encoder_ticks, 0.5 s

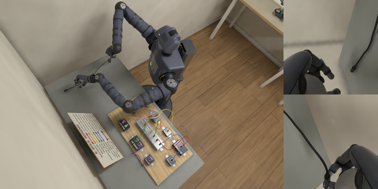R joints 124 37 -122 125 93 -95 115, 402 -217 132, -35 -12 -93, 71 -68 -18, 0, tips 14 36 124, 16 58 126, 7 44 65, -10 41 58, -20 38 54. L joints 81 17 -87 80 28 -49 6, 721 -3 112, 69 30 -65, -46 88 -8, 10, tips 15 -29 124, 15 -65 125, 6 -43 74, -10 -40 66, -22 -39 60. Torso joints 645. Base. Camera 563 759 1448, -21 -40 -89, -96 24 12
3463,2468,656,3470,3103,962,3356,0,14,36,124,16,58,126,7,44,65,-10,41,58,-20,38,54,2965,2242,1056,2959,2368,1485,2120,10,15,-29,124,15,-65,125,6,-43,74,-10,-40,66,-22,-39,60,645,0,0,2048

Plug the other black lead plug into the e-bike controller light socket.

3550,2629,702,3564,3058,1041,3282,0,18,62,113,21,33,115,7,44,65,-10,41,58,-20,39,55,2928,2062,1012,2612,2349,1682,2012,10,16,-29,124,15,-64,125,6,-43,75,-10,-40,65,-21,-39,59,644,0,0,2048
